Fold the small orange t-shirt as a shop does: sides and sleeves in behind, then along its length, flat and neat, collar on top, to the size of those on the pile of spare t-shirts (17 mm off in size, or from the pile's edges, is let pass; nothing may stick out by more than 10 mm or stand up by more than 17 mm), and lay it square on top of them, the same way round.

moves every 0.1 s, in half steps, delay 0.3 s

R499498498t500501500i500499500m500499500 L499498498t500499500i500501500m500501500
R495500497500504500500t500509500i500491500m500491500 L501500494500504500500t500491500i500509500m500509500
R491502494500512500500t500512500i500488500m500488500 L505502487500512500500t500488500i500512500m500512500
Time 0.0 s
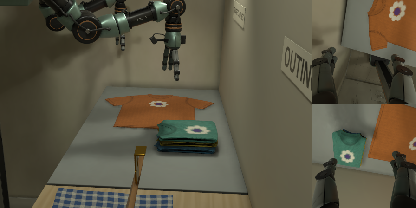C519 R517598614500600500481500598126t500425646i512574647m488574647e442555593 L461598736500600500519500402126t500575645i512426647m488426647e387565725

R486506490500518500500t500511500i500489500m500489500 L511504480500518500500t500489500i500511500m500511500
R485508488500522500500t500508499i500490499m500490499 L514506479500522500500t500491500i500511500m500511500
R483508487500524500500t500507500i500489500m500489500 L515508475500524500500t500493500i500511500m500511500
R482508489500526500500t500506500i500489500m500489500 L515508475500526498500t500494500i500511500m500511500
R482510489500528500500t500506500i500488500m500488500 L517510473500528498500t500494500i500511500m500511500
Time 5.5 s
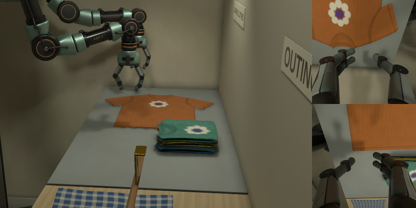C519 R477620636500600499600500495042t500470645i512529647m488529647e403576610 L482621729500600499400500506042t500530646i512471647m488471647e405558711

hold
hold
hold
hold
hold
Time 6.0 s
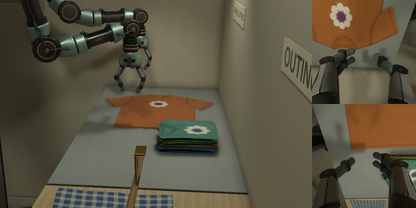C519 R478621634500600500600500495042t500470645i512529647m488529647e403576609 L484621727500600500400500506042t500530646i512471647m488471647e406558711

hold
R498502501 L497504503
R495516503e502518500 L495516503e503516503
R496534501e502536500 L496534501e501534502
R498548500e502546500 L496548499e503544503
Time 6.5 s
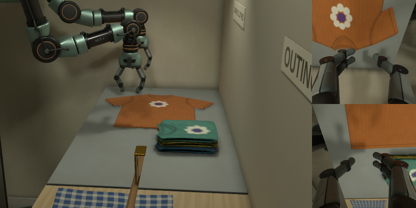C519 R478621633500600500600500495042t500470645i512529647m488529647e403576609 L484621726500600500400500506042t500530646i512471647m488471647e406558711

R500550498e504544501 L500550498e503540503
R500550500e502544500 L500548500e503540503
R498542500e502544500 L498542500e504542501
R498532501e504542501 L496532499e502542500
R496518499e504532501 L496518499e502532500
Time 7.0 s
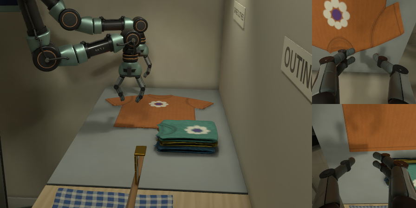C519 R478630633499600500600501495042t500470645i512529647m488529647e403584609 L484631727500600500400500506042t500530646i512471647m488471647e406566711

hold
R498498500
hold
hold
L498500500
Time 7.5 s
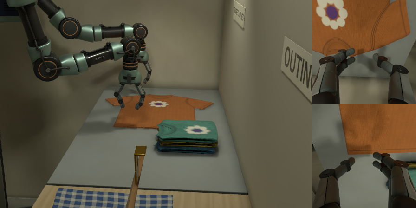C519 R478638633500600500600500495042t500470645i512529647m488529647e403593609 L484638727500600500400500506042t500530646i512471647m488471647e405575711

R498506500 L498506501
R500514500 L500514502
R500522502 L500520502
R500526502 L500524502
R500530502 L501528502
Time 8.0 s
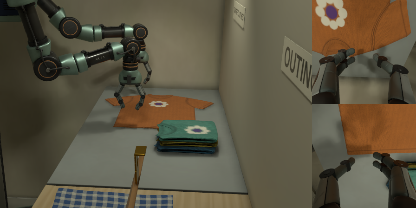C519 R478639633500600500600500495042t500470645i512529647m488529647e403593609 L484639727500600500400500506042t500530646i512471647m488471647e406575711

R502530500500502500500 L501530502
R501530502 L500530502500502500500
R500530502 L500530502
R500530502 L501528502
R500526500 L501526504
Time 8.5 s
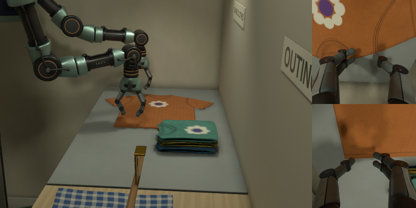C519 R479646634499600500600501494042t500470645i512529647m488529647e403593609 L484647727499600500400499506042t500530646i512471647m488471647e407573713

R500522500 L501522502
R500518500 L498518501
R498510500 L498508500
R498502500
hold
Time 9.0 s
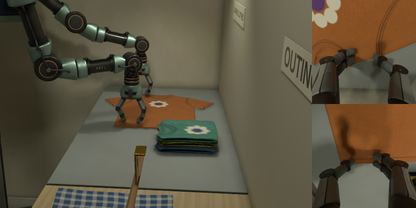C519 R479654634499600500600501494042t500470645i512529647m488529647e404593608 L485654728499600500400499507042t500530646i512471647m488471647e411569715

hold
hold
hold
L494494499
hold
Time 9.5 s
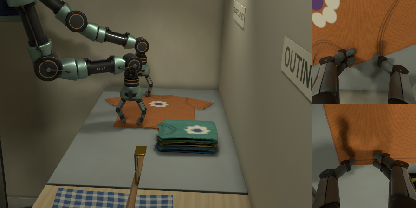C519 R479655634499600500600501494042t500470645i512529647m488529647e404593608 L485655728500600500400500507042t500530646i512471647m488471647e412568716

L494496500
hold
hold
L496498499
R498500500 L496500499
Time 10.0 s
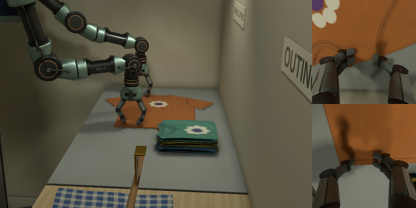C519 R479655634499600500600501494042t500470645i512529647m488529647e404593608 L485654728500600500400500507042t500530646i512471647m488471647e411569715

R498504500 L496502499
R498506500 L498504500
R498504500 L498504500
R498504500 L496504499
R498504500 L496502499
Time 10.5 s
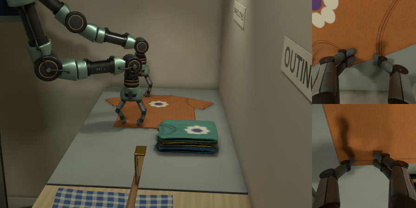C519 R479656634499600500600501494042t500470645i512529647m488529647e404593608 L485655728500600500400500507042t500530646i512471647m488471647e411569715

R498506500 L496504499
R498506500 L496506499
hold
hold
hold
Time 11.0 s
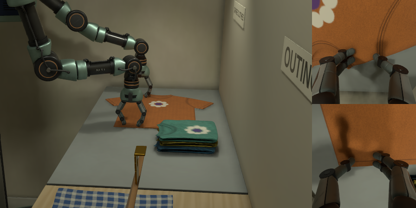C519 R479657634500600500600500494041t500470645i512529646m488529646e404593608 L485657728500600500400500507042t500530646i512471646m488471646e412567716

Ri500501500
hold
Rm500501501
hold
Ri500502501m500502501
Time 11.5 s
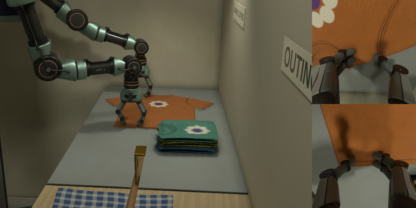C519 R479657634500600500600500494041t500470645i512528646m488528646e404593608 L485657728500600500400500507042t500530646i512471646m488471646e413566716

Rt500502500i500499501m500499501 Lt500497500i500501501m500502501
Rt500505500i500496500m500495500 Lt500495499i500504500m500504500
Ri500495500 Lt500495500i500505500m500505500
Rt500505500i500495500m500495500 Lt500495500i500505500m500505500
Rt500505500i500495500m500495500 Lt500496500i500505500m500505500
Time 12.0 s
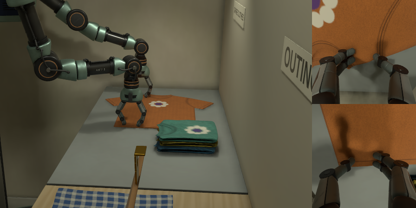C519 R479657634500600500600500494041t500470645i512529646m488528647e404593608 L485657728500600500400500507042t500530646i512472646m488472646e413566716

Rt500505500i500496500m500495500 Lt500495500i500504500m500504500
Rt500505500i500496500m500495500 Lt500495500i500505500m500504500
Rt500505500i500496500m500496500 Lt500495500m500504500
Rt500505500i500496500m500496500 Lt500495500i500504500m500504500
Rt500505500i500496500m500496500 Lt500496500i500504500m500504500
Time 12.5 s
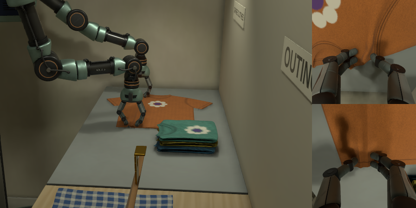C519 R479657634500600500600500494027t500478645i512522646m488522646e404593608 L485657728500600500400500507028t500523645i512478646m488478646e413566716

Rt500504500i500496500m500496500 Lt500496500i500504500m500504500
Rt500504500i500496500m500496500 Lt500496500i500504500
Rt500504501i500496501m500496501 Lt500496501i500504501m500504501
Rt500504501i500496501 Lt500496501
Rt500504500i500496500m500496500 L494506500t500496500i500504500m500504500
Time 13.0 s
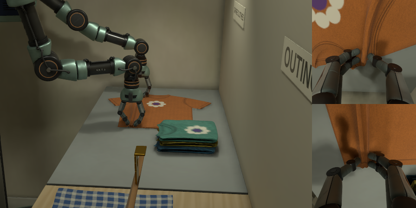C519 R479657634500600500600500494016t500484645i512517646m488517646e404593608 L485657728500600500400500507017t500517645i512483646m488483646e413566716

Rt500506500i500495500m500495500 L494506500t500495500i500505500m500505500
Rt500506500i500494500m500495500 Lt500495500i500505500m500505500
Rm500495500 L494504499t500495500i500505500
Ri500494500m500495500 Lt500499500i500505500m500505500
Rt500501499i500494499m500494499 Li500506500m500506500
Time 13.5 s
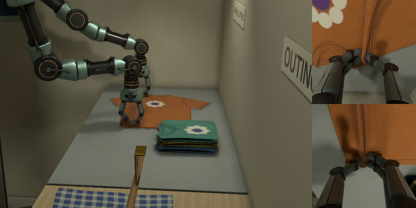C519 R479656634500600500600500494004t500490646i512512647m488511647e404593608 L485657728500600500400500507005t500510646i512489646m488488646e413566716

Ri500493499m500494499 Li500506499
Ri500493499m500494499 Li500507499m500507499
R496504499i500493499m500494499 Li500507499m500507499
Rt500505498i500496498m500497498 L492506500t500498499i500507499m500502499
Rt500515493i500490495m500490495 Lt500489495i500508496m500508496
